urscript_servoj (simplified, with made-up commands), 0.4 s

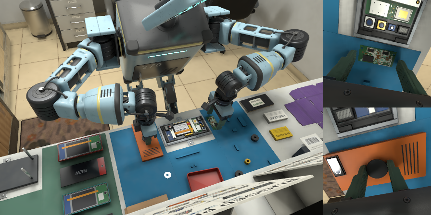R joints 123 43 -90 121 92 -91 -13, 429 -160 26, -1 0 -100, 100 3 -1, 36. L joints 137 38 -105 122 98 -78 -8, 421 138 25, 0 -2 -100, -100 -2 1, 75. Torso joints 343. Base. Camera 882 -269 770, -60 22 -77, 30 95 4
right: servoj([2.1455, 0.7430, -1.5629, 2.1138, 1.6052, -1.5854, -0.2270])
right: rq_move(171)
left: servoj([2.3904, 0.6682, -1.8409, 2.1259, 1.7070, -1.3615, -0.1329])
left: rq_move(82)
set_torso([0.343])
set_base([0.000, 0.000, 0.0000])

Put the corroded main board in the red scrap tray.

right: servoj([2.1931, 0.7163, -1.5189, 2.0970, 1.6745, -1.6310, -0.1354])
right: rq_move(255)
left: servoj([2.3728, 0.6678, -1.8506, 2.1284, 1.6838, -1.3501, -0.1187])
set_base([0.000, 0.000, -0.0002])
